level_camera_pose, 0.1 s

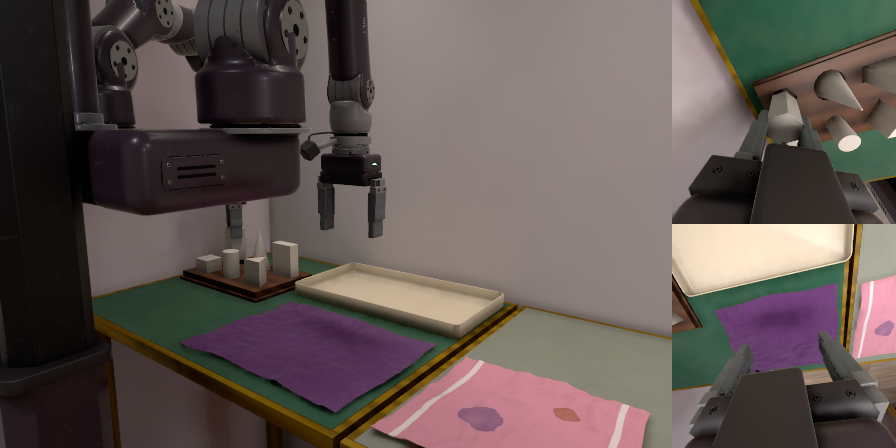R 24 167 848, 0 100 0, 77 0 -64, 94. L -257 258 1251, 0 100 -1, 35 -1 -94, 43. Base. Camera 361, 0 19 98, 100 0 0
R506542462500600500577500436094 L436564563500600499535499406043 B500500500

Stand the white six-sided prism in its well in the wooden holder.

L436566563500600499534499406034
